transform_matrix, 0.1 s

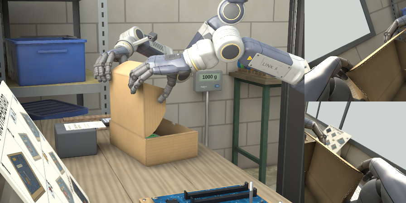R 623 -111 1018, 25 46 -85, 82 37 44, 59, tips 14 9 124, 21 83 125, 4 83 125, -13 84 121, -27 86 110. L 629 106 1017, 22 -47 -85, -80 41 -43, 59, tips 13 -9 125, 21 -83 125, 4 -83 125, -12 -84 122, -27 -86 109. Base. Camera 1116 977 1186, -49 -85 -19, -87 50 -1
right matrix: -0.517 0.818 0.253 0.623 0.807 0.368 0.461 -0.111 0.284 0.443 -0.850 1.018; gripper: 0.059; thumb: 0.014 0.009 0.124; index: 0.021 0.083 0.125; middle: 0.004 0.083 0.125; ring: -0.013 0.084 0.121; little: -0.027 0.086 0.110
left matrix: -0.558 -0.801 0.217 0.629 -0.778 0.415 -0.472 0.106 0.288 -0.433 -0.854 1.017; gripper: 0.059; thumb: 0.013 -0.009 0.125; index: 0.021 -0.083 0.125; middle: 0.004 -0.083 0.125; ring: -0.012 -0.084 0.122; little: -0.027 -0.086 0.109
base: 0.000 0.000 0.000

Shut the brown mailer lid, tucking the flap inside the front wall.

right matrix: -0.528 0.818 0.228 0.622 0.792 0.378 0.480 -0.109 0.307 0.434 -0.847 1.019; gripper: 0.057; thumb: 0.016 0.011 0.124
left matrix: -0.569 -0.800 0.192 0.628 -0.762 0.426 -0.488 0.104 0.308 -0.423 -0.852 1.018; gripper: 0.058; thumb: 0.016 -0.011 0.125; middle: 0.004 -0.084 0.125
